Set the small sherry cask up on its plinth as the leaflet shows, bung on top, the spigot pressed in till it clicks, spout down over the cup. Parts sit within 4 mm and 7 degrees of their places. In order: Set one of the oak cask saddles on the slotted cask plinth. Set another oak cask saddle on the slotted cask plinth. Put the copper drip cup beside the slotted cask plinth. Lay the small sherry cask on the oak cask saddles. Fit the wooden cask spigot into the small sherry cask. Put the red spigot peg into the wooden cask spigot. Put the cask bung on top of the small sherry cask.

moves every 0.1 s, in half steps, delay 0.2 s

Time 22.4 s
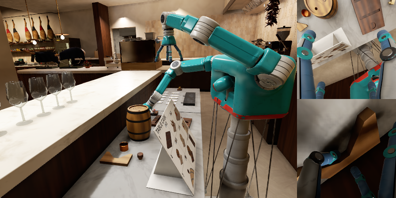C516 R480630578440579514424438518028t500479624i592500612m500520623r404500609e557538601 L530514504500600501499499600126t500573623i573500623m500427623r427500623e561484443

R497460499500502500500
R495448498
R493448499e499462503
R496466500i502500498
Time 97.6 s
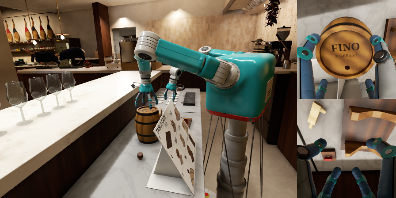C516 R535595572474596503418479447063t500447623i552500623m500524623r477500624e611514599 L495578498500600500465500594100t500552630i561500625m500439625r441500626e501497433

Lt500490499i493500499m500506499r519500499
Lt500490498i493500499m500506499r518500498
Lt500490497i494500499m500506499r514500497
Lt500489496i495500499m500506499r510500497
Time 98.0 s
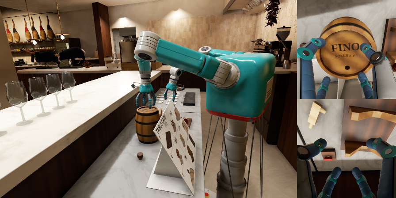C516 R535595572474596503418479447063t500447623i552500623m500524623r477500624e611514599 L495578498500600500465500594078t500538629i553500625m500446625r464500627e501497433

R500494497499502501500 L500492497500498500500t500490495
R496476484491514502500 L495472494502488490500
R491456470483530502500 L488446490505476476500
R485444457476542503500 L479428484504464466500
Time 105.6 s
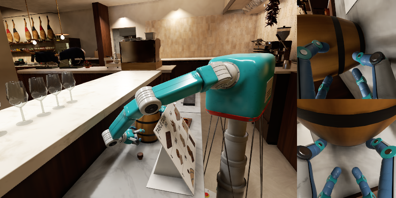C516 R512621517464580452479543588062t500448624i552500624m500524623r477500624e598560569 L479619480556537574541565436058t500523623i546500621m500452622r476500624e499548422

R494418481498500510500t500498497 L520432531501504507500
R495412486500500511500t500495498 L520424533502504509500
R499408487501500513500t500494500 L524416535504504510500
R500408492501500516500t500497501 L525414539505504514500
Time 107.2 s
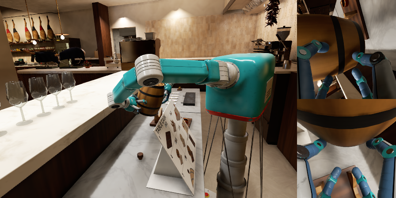C516 R516584528445574460472528592063t500447622i552500622m500524623r477500624e605540592 L483579492547543577522579443057t500523623i547500620m500453622r476500624e502518407

R515450522505498528500 L540448570509502527500
R517452530509496533500 L544446577510500532500
R518456538510496537500 L546450583513500534500
R521462540511496539500 L546456585513500537500
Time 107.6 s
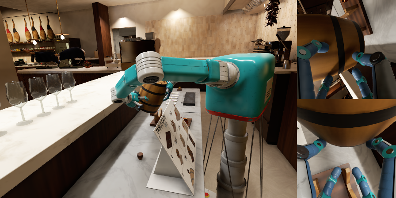C516 R518579536435567464469519593063t500447622i551500622m500524623r477500624e613540601 L486572500542545579510584447057t500523623i547500620m500453623r476500624e503514406

R521468540513496540500 L549462585513498537500
R520472539511496539500 L548466581514498536500
R517476528510494534500 L544472571513498532500
R512478516507494529500 L537478558510496526500
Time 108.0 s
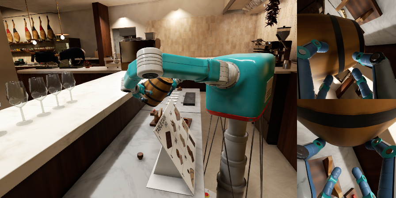C516 R523575551419551471466501594065t500445622i550500622m500524623r477500624e628546610 L492565514530547583487588455056t500523623i548500620m500453623r476500624e502511409

R506480495504494519500e514512503 L525486539506494516500i499500502
Re497498500
R497478470 L514492515
hold
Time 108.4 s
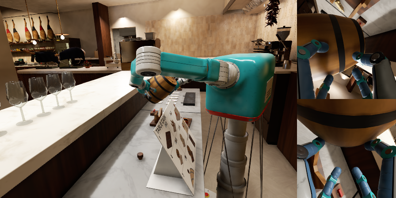C516 R525575559412540473466490594067t500443622i547500622m500524623r477500624e634550612 L496562522523547585473587460056t500523623i546500619m500454623r476500624e502510411

R498478474498496504500 L516494518503496500500
R501484486501496513500 L521496529505496509500i501500502
R504490499505494523500 L529498544509496519500
R508498512506494530500 L537502555513496526500
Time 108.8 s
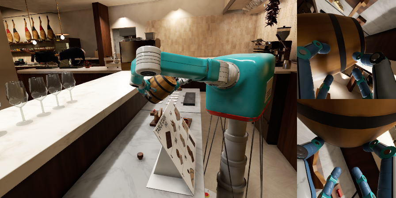C516 R525575559412540473467489594067t500443622i545500622m500524623r477500624e636551612 L496562522523547585472587460056t500523623i545500619m500454623r476500624e501510412

R511504517508494536500 L540506558514496530500
R509512516511494536500 L540514555516496532500
R508520512511494536500 L538522552516496532500
R507526507511494536500 L536528548516496532500
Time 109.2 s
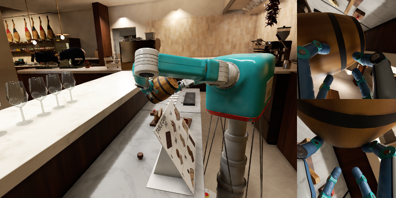C516 R528580569405520475470474592069t500441622i542500622m500524623r477500624e646565610 L501565531513543589452581468056t500523623i544500618m500454623r476500624e499513417

R503530503510494534500t500510502 L534532542517496530500
R500532497509496533500t500509502i508500501 L531536537516496529500
R499532493509496530500 L528538531515496525500
R498532489506496527500t500505501 L527540527515496522500i501500502
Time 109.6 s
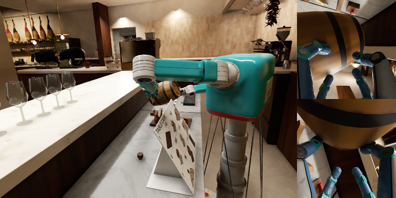C516 R529589576403503476477461589067t500443623i540500621m500524623r477500624e654582600 L505573537505538592436572473056t500523623i544500618m500454623r476500624e496522424

R496530487505496526500 L526538525513496520500i502500502
R494522484503496521500 L520534522512496516500
R494514481502496517500 L518526519511498512500
R492498477500496511500 L516510515510498507500
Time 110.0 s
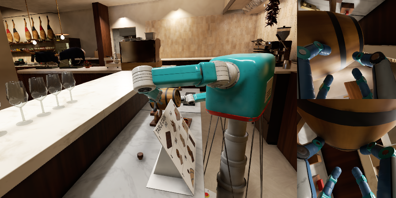C516 R530600579404487475484452586067t500443623i538500620m500524623r477500624e653592589 L508583540498533594425562477056t500523623i542500617m500454623r476500624e496532428

L512498513i502500502
hold
hold
L511492515
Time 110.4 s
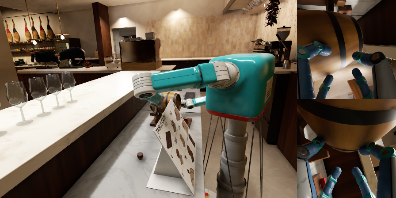C516 R530604580405483474486449585067t500443623i538500620m500524623r477500624e652593587 L509586541497530595421558479056t500523623i541500616m500454623r476500624e496536428

R490474474 L512492516
R488476473497494506500 L515494513
R486476473500492508500 L517494512506500500500i501500502
R484478474500490511500 L518496511
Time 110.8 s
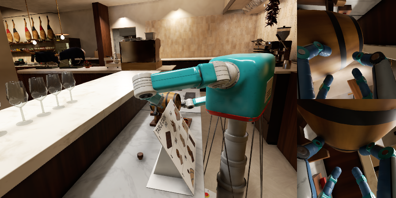C516 R530604580405483474486449585067t500443623i537500620m500524623r477500624e651593587 L509586541496530595422558479056t500523623i541500616m500454623r476500624e496536428

R483478475500488511500 L518498511506500503500
R483480475500488511500 L519500512507500505500
R481478474500488511500 L518498511
R483478472498490510500 L517498509504500502500
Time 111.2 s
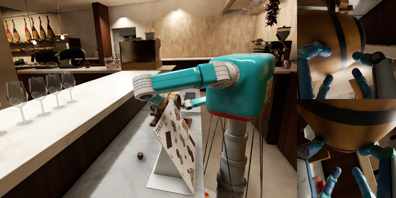C516 R529605580408479468484446583067t500443623i536500620m500524623r477500624e646592586 L511587541497529596420557481056t500523623i541500615m500454623r476500624e496538428

R484476474497492508500 L514498512
L512496513504498502500
R488474473496494504500 L511494515504498502500
hold
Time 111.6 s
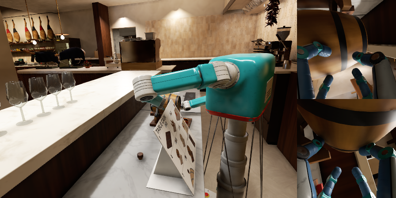C516 R527606580410476465483444581067t500443623i536500620m500524623r477500624e642591586 L512588540498529596419556481056t500523623i541500615m500454623r476500624e496538428

hold
Le498500518
Le496488528
Le494476535
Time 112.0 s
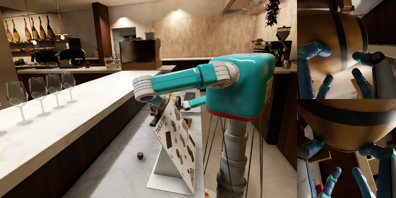C516 R527606580410476464483444581067t500443623i536500620m500524623r477500624e642591586 L512589540498529596419556482056t500523623i541500615m500454623r476500624e496538428

Le495474542
Le495468545
Le497466547
Le498466548
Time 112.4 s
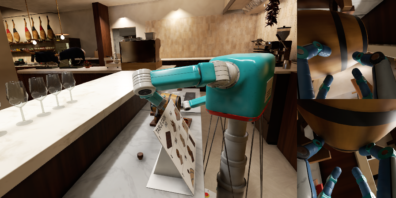C516 R527606580410476464483444581067t500443623i536500620m500524623r477500624e642591586 L512589540498529596419556481056t500523623i541500615m500454623r476500624e495531433

L508492514e500476544
Le500490530
hold
hold
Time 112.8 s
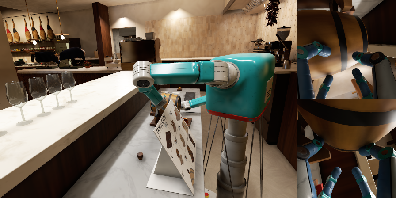C516 R527606580410476464483444581067t500443623i536500620m500524623r477500624e642591586 L512588540498529596419556482056t500523623i541500615m500454623r476500624e495525438

R491470473497496503500 L507496513507498499500
R490466474501496501500 L505500512511498498500
R488464473506496500500 L504502510516496496500
R488462473507496499500 L504502510516496496500
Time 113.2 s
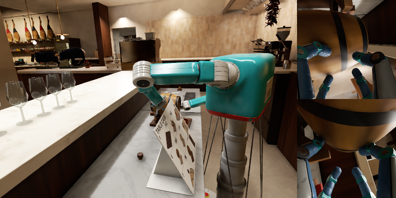C516 R527606580410477463482442579067t500443623i536500620m500524623r477500624e643591587 L512589540499527596420557483056t500523623i541500615m500454623r476500624e495527437

R490462471506496500500 L505500512516498496500
R490462471506496500500 L505500512517498498500
R490464468506496497500 L505502512519498496500
R490464468506496497500 L507500513517498495500
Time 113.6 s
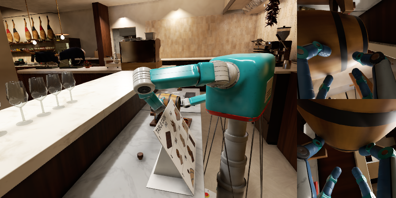C516 R527603580409483462481435574067t500443623i537500620m500524623r477500624e644588590 L511591539499518598421560488056t500523623i542500615m500453623r476500624e495534435

R490464468504496499500 L505498514516496496500i500500502
R490466468501496501500 L506496516514496498500
R491472467499496501500
hold
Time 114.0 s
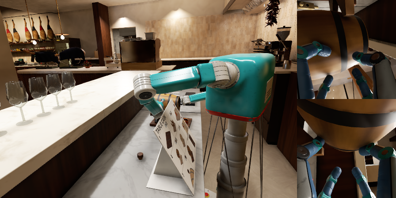C516 R526601581409489461479430568067t500443623i537500620m500524623r477500624e645586594 L511593538500510599423563493056t500523623i542500614m500453623r476500624e496539434

L508488517
hold
hold
R494478470493498504500 L508490520504498499500
R495480472494500503500 L506492521504500499500
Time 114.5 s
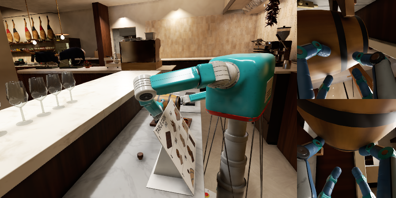C516 R526601580409490461478430568067t500443623i537500620m500524623r477500624e645586594 L511593538500509600423563494056t500523623i542500614m500453623r476500624e496540434

R497482470 L508496523
R497486470494498503500 L508498520503500500500
R494488470493498504500 L509500519
R493490469 L508502517
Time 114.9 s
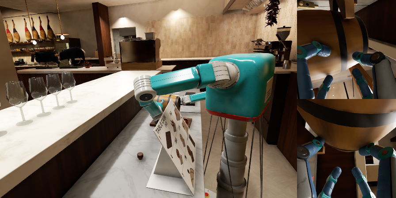C516 R527602581408490462480429568067t500443623i536500620m500524623r477500624e647586593 L510595539502509600423564496057t500523623i542500614m500453623r476500624e496540435

R493490469 L508502517
R493490469 L509502516
L508502514
hold
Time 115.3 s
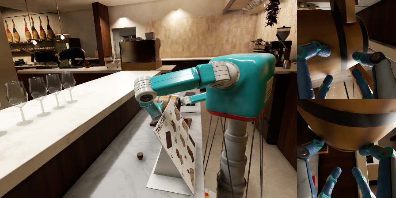C516 R527604581408489463480430569067t500443623i537500620m500524623r477500624e646587592 L510596539502509600424564496057t500523623i542500613m500453623r476500624e496542435

L509502516503498503500
L509500516
hold
L508500514m500501500
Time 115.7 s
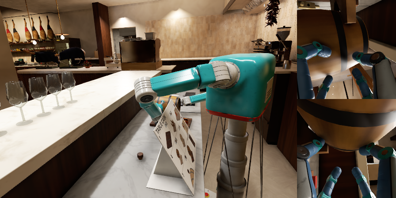C516 R527604581408489463480431569067t500443623i537500620m500524623r477500624e646587592 L510596539502508600424565497057t500523623i541500613m500452623r476500624e496542435

R493488471 L507500510i500500502
R495490477499498501500 L505498506501498501500
R496492484 L504496499
R499494490500500500500 L506496492501498501500i501500502e500498503
R503496497 L513496485
R508496503t500499500 L523496481500500500500
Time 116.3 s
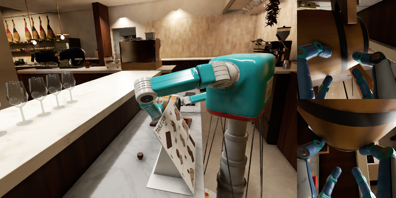C516 R527604581408490463480431570063t500447624i538500621m500524623r477500624e646587592 L511596538502508600424565497057t500523623i540500614m500453623r476500624e496542435

R520498504t500501500 L529498479500500500500
R530500503 L528498483
R537502501 L517498489
R534500499
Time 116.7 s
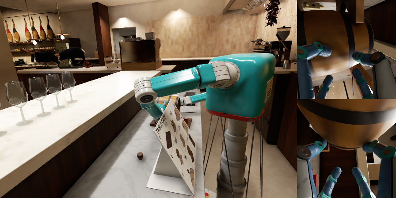C516 R530604582408490463480431570062t500448624i546500622m500524623r477500624e650587593 L516597535502508600424565496057t500523623i541500615m500453623r476500624e496543433

R521498497
hold
hold
hold
